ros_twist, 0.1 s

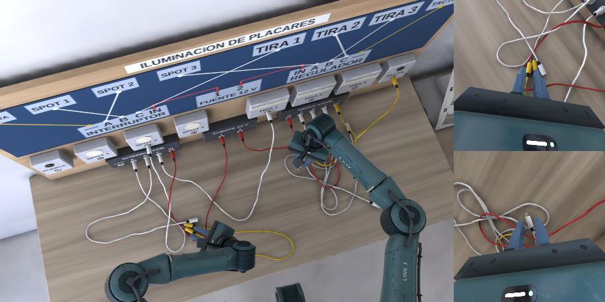R 570 -247 50, -15 13 -98, 62 79 1, 22. L 445 120 42, 48 52 -70, 74 -67 1, 16. Base. Camera 334 63 1269, 26 -8 -96, -27 -96 0

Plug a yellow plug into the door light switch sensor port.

right_twist: {linear: {x: -0.008, y: 0.003, z: -0.032}, angular: {x: 0.00, y: 0.00, z: 0.15}}
right_gripper: {position: 0.022}
left_twist: {linear: {x: 0.008, y: 0.003, z: -0.064}, angular: {x: 0.00, y: 0.00, z: 0.00}}
left_gripper: {position: 0.016}
cmd_vel: {linear: {x: 0.000, y: 0.000}, angular: {z: 0.00}}
